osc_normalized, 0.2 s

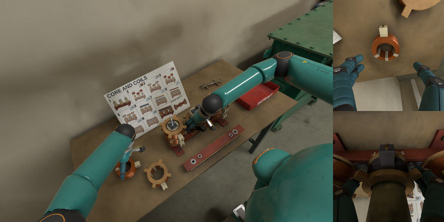R 504 -7 100, 38 0 -92, -2 100 -1, 111, tips 0 -65 145, 12 63 147, -12 64 147. L 520 397 116, 15 35 -92, -91 41 1, 111, tips 0 65 145, 12 -63 146, -12 -64 147. Base. Camera 153 271 755, 60 -22 -77, -52 -84 -16

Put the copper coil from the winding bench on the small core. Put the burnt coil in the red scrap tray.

[0.000, 0.000, 0.000, 0.000, 0.000, 0.000, -0.77, 0.000, 0.000, 0.000, 0.000, 0.000, 0.000, 0.000, 0.000, 0.000, 0.048, 0.050, -0.059, 0.008, 0.006, 0.141, -0.77, 0.000, 0.000, 0.000, 0.000, 0.000, 0.000, 0.000, 0.000, 0.000, 0.000, 0.000, 0.000]
